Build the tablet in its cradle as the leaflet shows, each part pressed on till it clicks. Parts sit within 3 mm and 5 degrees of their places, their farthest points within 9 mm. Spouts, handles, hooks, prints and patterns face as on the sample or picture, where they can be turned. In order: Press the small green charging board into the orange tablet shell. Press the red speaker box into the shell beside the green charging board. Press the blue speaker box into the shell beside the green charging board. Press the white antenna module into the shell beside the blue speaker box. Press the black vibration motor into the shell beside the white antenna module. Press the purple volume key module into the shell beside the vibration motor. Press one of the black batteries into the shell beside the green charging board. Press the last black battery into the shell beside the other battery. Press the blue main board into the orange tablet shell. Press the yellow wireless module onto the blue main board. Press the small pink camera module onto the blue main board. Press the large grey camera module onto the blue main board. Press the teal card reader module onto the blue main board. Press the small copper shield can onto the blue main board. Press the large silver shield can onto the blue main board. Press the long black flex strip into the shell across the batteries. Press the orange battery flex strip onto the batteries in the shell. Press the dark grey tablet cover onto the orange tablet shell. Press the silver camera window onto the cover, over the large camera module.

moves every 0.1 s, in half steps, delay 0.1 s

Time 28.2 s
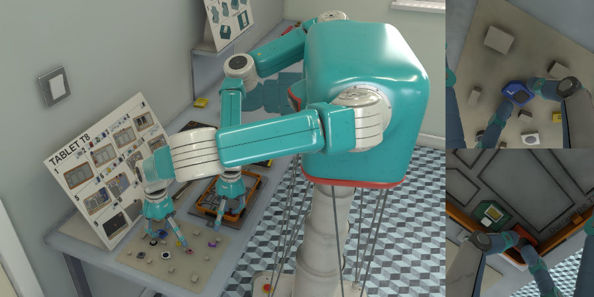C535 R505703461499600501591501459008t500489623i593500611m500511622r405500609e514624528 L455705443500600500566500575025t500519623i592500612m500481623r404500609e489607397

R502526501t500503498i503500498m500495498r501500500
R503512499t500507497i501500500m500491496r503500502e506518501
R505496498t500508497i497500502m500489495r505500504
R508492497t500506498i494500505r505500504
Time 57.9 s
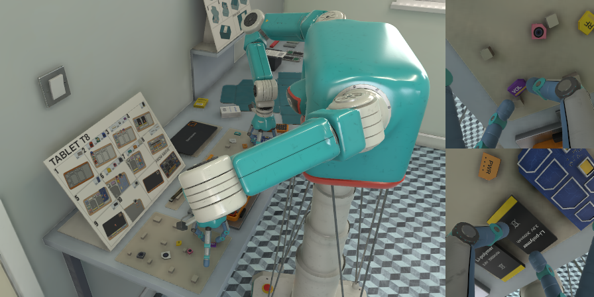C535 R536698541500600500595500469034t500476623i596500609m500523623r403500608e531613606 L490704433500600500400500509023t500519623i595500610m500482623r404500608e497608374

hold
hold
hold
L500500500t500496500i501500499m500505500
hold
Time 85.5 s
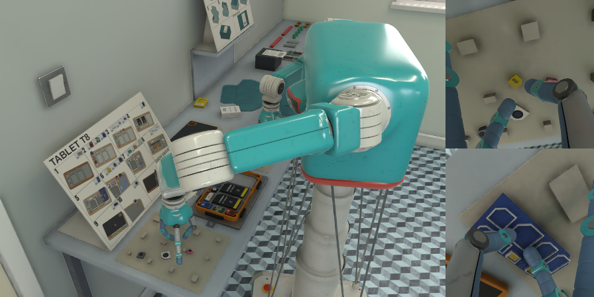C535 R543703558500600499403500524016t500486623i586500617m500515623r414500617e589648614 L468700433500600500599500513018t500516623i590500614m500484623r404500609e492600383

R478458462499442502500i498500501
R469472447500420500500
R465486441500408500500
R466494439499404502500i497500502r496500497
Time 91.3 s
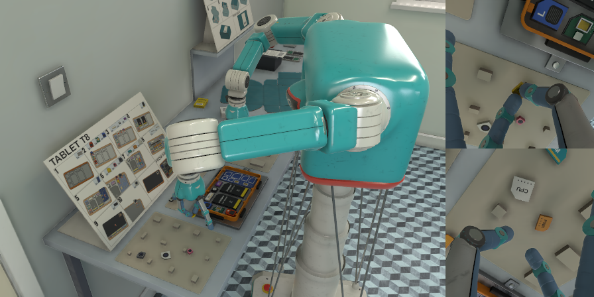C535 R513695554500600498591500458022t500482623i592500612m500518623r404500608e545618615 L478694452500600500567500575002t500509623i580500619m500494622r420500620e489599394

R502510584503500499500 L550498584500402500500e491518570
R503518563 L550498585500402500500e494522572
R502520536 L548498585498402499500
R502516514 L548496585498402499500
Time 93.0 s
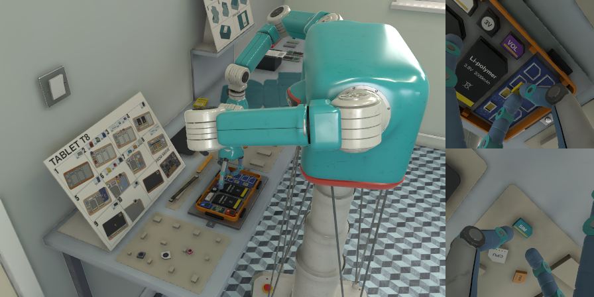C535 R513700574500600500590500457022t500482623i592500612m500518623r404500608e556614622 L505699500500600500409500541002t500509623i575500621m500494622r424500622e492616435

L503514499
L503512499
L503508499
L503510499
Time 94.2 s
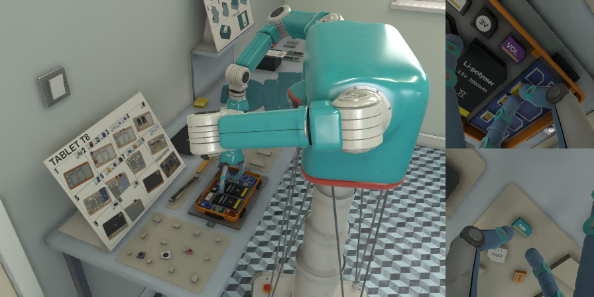C535 R514700574500600500590500457022t500482623i592500612m500518623r404500608e556614622 L505703500499600500409499541002t500508622i575500621m500493622r424500622e493618435

hold
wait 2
L500496500r501500500
L500494500t500495497i505500498m500507496r496500498
L498484495500498500500t500501499i513500493m500499499r487500493
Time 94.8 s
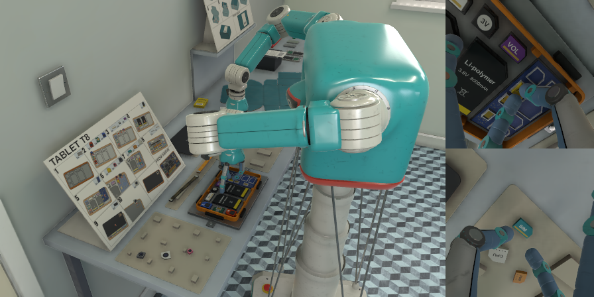C535 R513700574500600500590500457022t500482623i592500612m500518623r404500608e556614622 L505703500500600500409500541002t500509623i575500621m500493622r424500622e493618435

L495470487500494500500t500505500i517500490m500493500r486500492
L486462463500484500500t500507501i514500491m500491502r489500493e483466464
L475462439500472500500i509500493m500492502r491500493
L465474417500462500500i505500496m500496501r493500494
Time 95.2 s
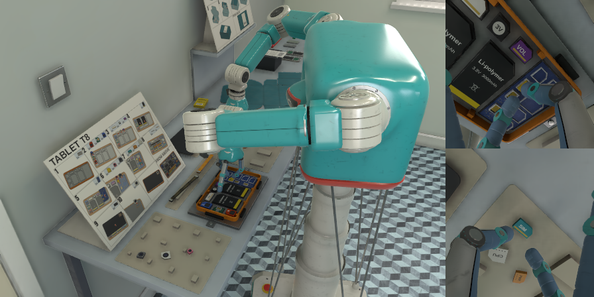C535 R513700574500600500590500457022t500482623i592500612m500518623r404500608e556614622 L504698496500600500407500536010t500513622i591500613m500489622r411500615e490614431

L461490404500456500500
L458498396500452500500
L458498396498452499500
L458498398498452499500
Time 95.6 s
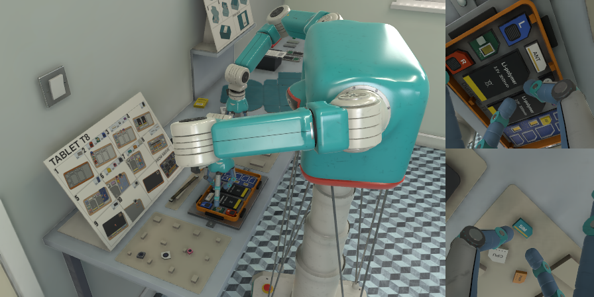C535 R513700574500600500590500457022t500482623i592500612m500518623r404500608e556614622 L495695476500600500400500505016t500515623i596500609m500486623r405500609e487610411

L459498399500452500500
L458498398500452500500e520482410
L456498397500452500500
L458498398500452500500
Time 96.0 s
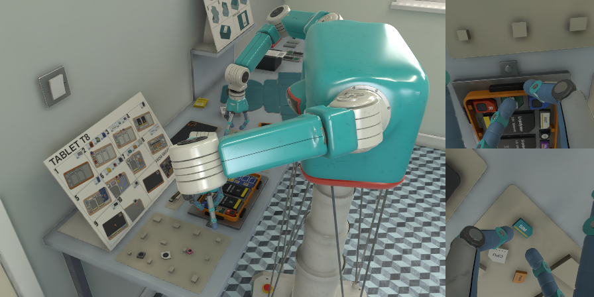C535 R513700574500600500590500457022t500482623i592500612m500518623r404500608e556613622 L485695453500600500405500469016t500515623i596500609m500485623r404500609e491607389

L460502402498454499500
L467510417498462499500
L473518438500470500500
L484520462500482500500
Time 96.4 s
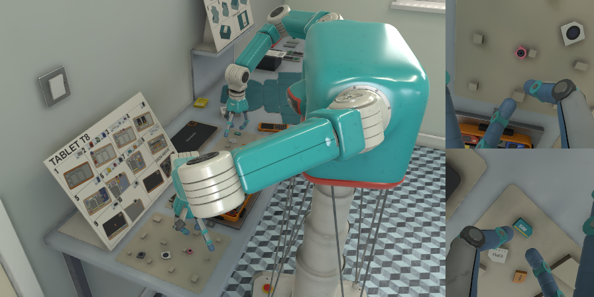C535 R513700574500600500590500457022t500482623i592500612m500518623r404500608e556613622 L477696433500600500421500439016t500515623i596500609m500485623r404500609e497605374

L492516483499492502500
L498508495
hold
L502498501500500500500
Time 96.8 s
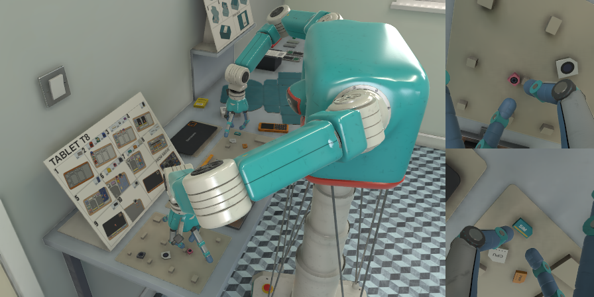C535 R513700574500600500590500457022t500482623i592500612m500518623r404500608e556613622 L474699427500600500427500432016t500515623i596500609m500485623r404500609e499607371

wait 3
L505504498
L508512497
L508520497500502500500
L506524496e498510505
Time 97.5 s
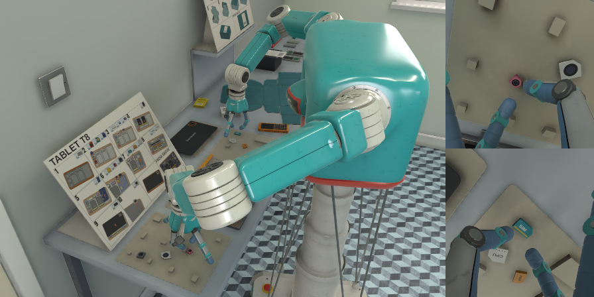C535 R513700574500600500590500457022t500482623i592500612m500518623r404500608e556613622 L475701427500600500427500432016t500515623i596500609m500485623r404500609e499608371

L505518498
L503508499
hold
hold
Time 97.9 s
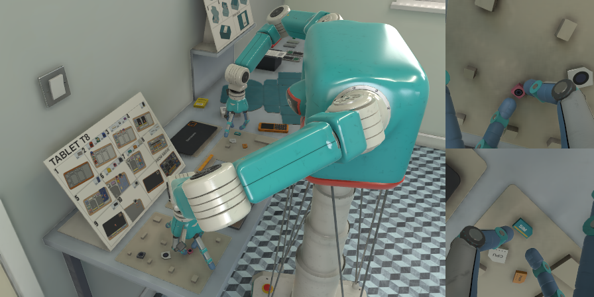C535 R513700574500600500590500457022t500482623i592500612m500518623r404500608e556614622 L476705427500600500426500433016t500515623i596500609m500485623r404500609e499610372

L500498500
hold
Lt500496500m500504500
L503500499m500505500
Lt500496500m500505500
L500500500t500496500m500505500
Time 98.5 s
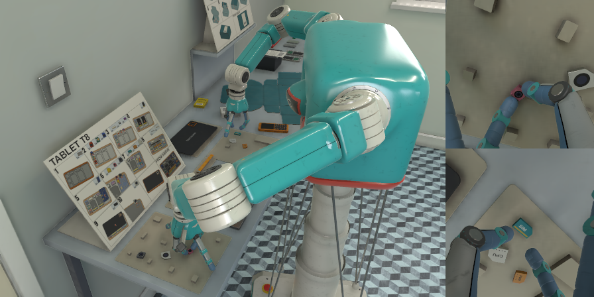C535 R513700574500600500590500457022t500482623i592500612m500518623r404500608e556614622 L476706426500600500426500433010t500512623i596500609m500489623r404500609e499610372

L500498500t500496500m500505500
Lt500499499m500503498
Lt500496497i499500501m500508495r502500502
Lt500495496i497500503r505500504
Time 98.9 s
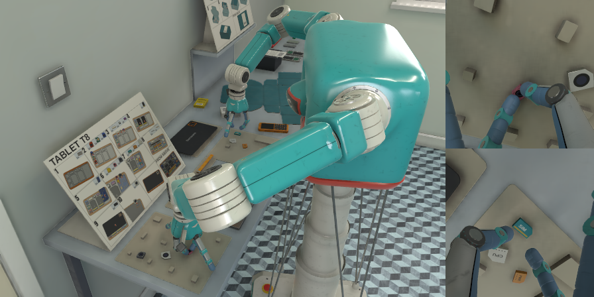C535 R513700574500600500590500457022t500482623i592500612m500518623r404500608e556614622 L475706426500600500426500433005t500510623i596500609m500491623r404500609e499610372

Lt500494497i495500504m500508496r505500504
L502494501i494500505m500508496r505500504
L502486501i495500504r505500504
L502468505500504500500t500496498i495500504m500506497r505500504
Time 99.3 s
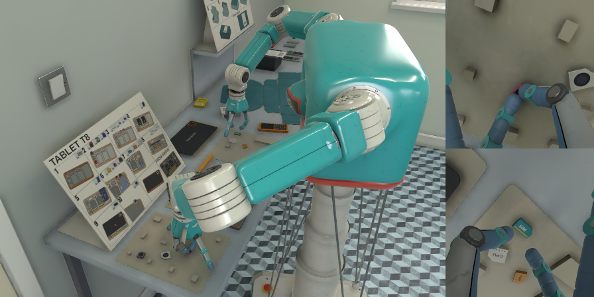C535 R513700574500600500590500457022t500482623i592500612m500518623r404500608e556614622 L476706426500600500426500433001t500508622i592500612m500494622r409500613e499610372

L505452518500508500500t500497499m500503498r506500504
L515450544500518500500i499500501
L523458567500530500500i501500499r502500501
L529474587500540500500r502500501
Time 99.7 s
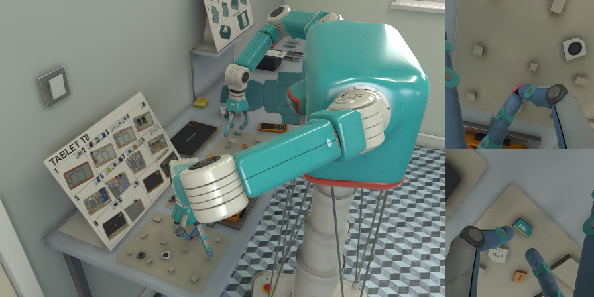C535 R513700574500600500590500457022t500482623i592500612m500518623r404500608e556614622 L478697433500600500420500440001t500508622i588500616m500494622r415500617e498606373

L532488600500544500500e465506579
L536496606500546500500e466510592
L534498605500546500500e472512593
L535498603502546501500e479512591
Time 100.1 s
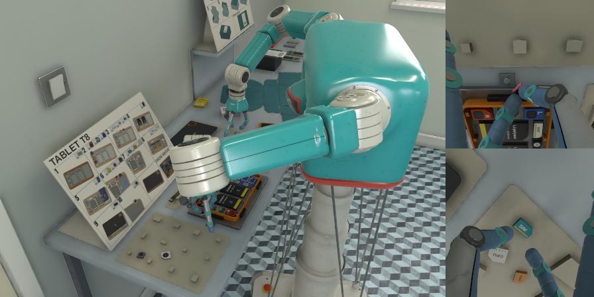C535 R513700574500600500590500457022t500482623i592500612m500518623r404500608e556613622 L484694452500600500406500466001t500508622i586500617m500494622r417500618e491607389

L534496605502548501500r499500499
L534496605500546500500
L534498605500546500500
L533498604502546501500
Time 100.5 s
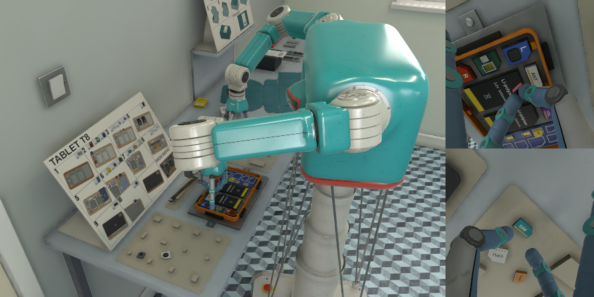C535 R513700574500600500590500457022t500482623i592500612m500518623r404500608e556614622 L492694478500600500400500505001t500508622i586500617m500494622r416500617e487610410

L533500598502544501500
L528508585500538500500
L523514567500530500500
L514516541502518501500
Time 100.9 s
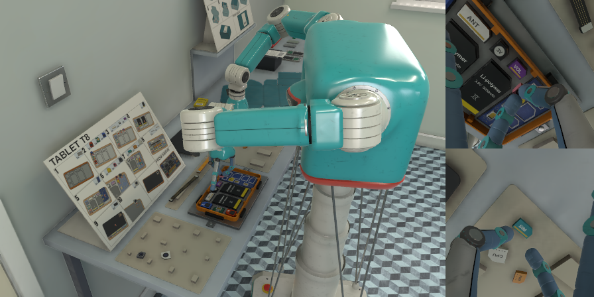C535 R513700574500600500590500457022t500482623i592500612m500518623r404500608e556614622 L498696498500600499407500535001t500508622i586500617m500494622r416500617e490613430

L507514518502508501500
L503508503
hold
hold
